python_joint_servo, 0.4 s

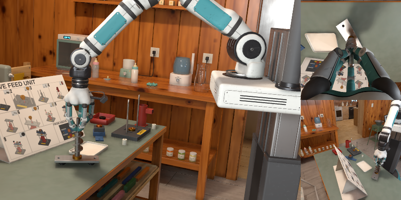R joints -10 49 90 0 41 -11, 641 100 147, 0 0 -100, 94 35 0, 6, tips 0 -9 147, 10 -3 147, 7 10 147, -7 9 147, -9 -2 147. Torso joints 810. Camera 313 1421 565, 6 -97 -22, -99 -7 8
arm.servo_j([-0.170, 0.858, 1.565, -0.002, 0.718, -0.186])
arm.gripper.move(0.006)
arm.move_thumb(0.000, -0.009, 0.147)
arm.move_index(0.010, -0.003, 0.147)
arm.move_middle(0.007, 0.010, 0.147)
arm.move_ring(-0.007, 0.009, 0.147)
arm.move_little(-0.009, -0.002, 0.147)
torso.move(0.810)

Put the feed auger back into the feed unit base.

arm.servo_j([-0.171, 0.828, 1.574, -0.002, 0.738, -0.185])
arm.gripper.move(0.030)
arm.move_thumb(0.000, 0.018, 0.126)
arm.move_index(-0.025, 0.008, 0.115)
arm.move_middle(-0.015, -0.021, 0.115)
arm.move_ring(0.015, -0.020, 0.115)
arm.move_little(0.027, 0.008, 0.113)
